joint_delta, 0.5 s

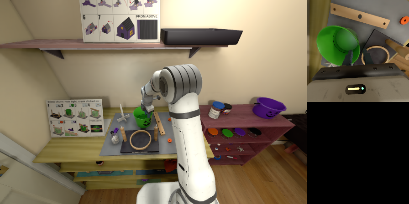R joints -18 27 103 1 46 -103, 576 168 167, 8 4 -100, -86 -50 -9, 32. Torso joints 544. Base. Camera 10 146 728, 79 -3 -61, -4 -100 0

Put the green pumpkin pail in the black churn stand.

R499544514501442499500
